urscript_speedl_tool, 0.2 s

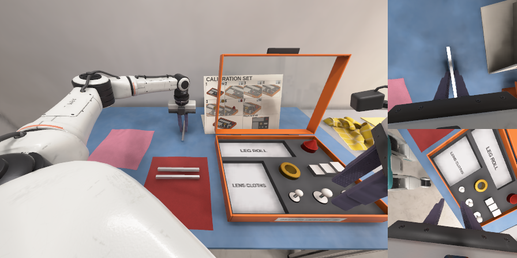R 322 284 128, 0 100 0, 64 0 77, 52. L -56 460 545, 0 100 0, 100 0 -1, 17. Base. Head 40 40. Camera 481, 0 64 77, 100 0 0

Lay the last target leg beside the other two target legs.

speedl(in_tool([0.000, 0.000, 0.000, 0.00, 0.00, 0.00]), a=5) # right
rq_move(152) # right
speedl(in_tool([-0.037, 0.000, -0.108, 0.01, -0.01, 0.09]), a=5) # left
rq_move(233) # left
set_base([0.000, 0.000, 0.00])
set_head([0.00, 0.00])
